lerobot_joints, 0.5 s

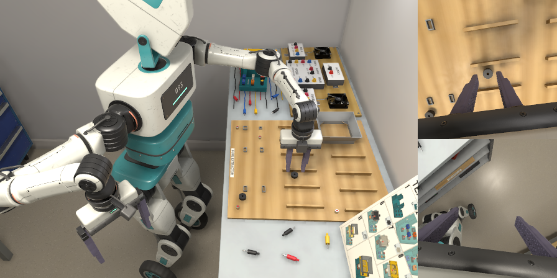R joints 82 112 -54 125 -70 111 -139, 219 -470 229, 0 0 -100, -40 -92 0, 128. L joints 84 15 -86 70 84 -91 -15, 542 68 61, 0 0 -100, 94 34 0, 41. Torso joints 371. Base. Camera 640 -770 993, -33 64 -69, 91 41 -6
{"right_j1.pos": 82.0, "right_j2.pos": 112.3, "right_j3.pos": -53.8, "right_j4.pos": 124.7, "right_j5.pos": -69.9, "right_j6.pos": 111.5, "right_j7.pos": -139.3, "right_grip.pos": 100, "left_j1.pos": 84.3, "left_j2.pos": 14.8, "left_j3.pos": -85.6, "left_j4.pos": 69.9, "left_j5.pos": 83.9, "left_j6.pos": -91.1, "left_j7.pos": -15.5, "left_grip.pos": 32, "t1.pos": 371.1, "forward.pos": 0.0, "left.pos": 0.0, "turn_left.pos": 0.0}

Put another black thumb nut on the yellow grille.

{"right_j1.pos": 82.0, "right_j2.pos": 112.3, "right_j3.pos": -53.8, "right_j4.pos": 124.7, "right_j5.pos": -69.9, "right_j6.pos": 111.5, "right_j7.pos": -139.3, "right_grip.pos": 100, "left_j1.pos": 83.4, "left_j2.pos": 15.1, "left_j3.pos": -85.8, "left_j4.pos": 70.1, "left_j5.pos": 83.1, "left_j6.pos": -90.0, "left_j7.pos": -15.5, "left_grip.pos": 32, "t1.pos": 371.1, "forward.pos": 0.0, "left.pos": 0.0, "turn_left.pos": 0.0}
